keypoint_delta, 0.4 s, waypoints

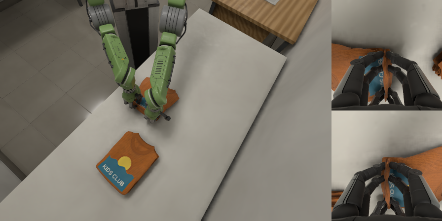R -112 793 354, 5 100 -3, 59 0 81, 2, tips 18 -7 146, 18 12 146, -18 9 147, -18 -10 147. L -7 794 276, -4 100 3, -60 0 -80, 2, tips 19 4 147, 18 -14 146, -18 -11 147, -18 7 146. Base. Camera 1622, 7 93 36, 100 -8 0

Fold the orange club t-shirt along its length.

R500501500489500486510500515t500484501i500511501m500514499r500487500 L500500500489501485511501514t500519500i500491500m500488499r500515500 B500500500
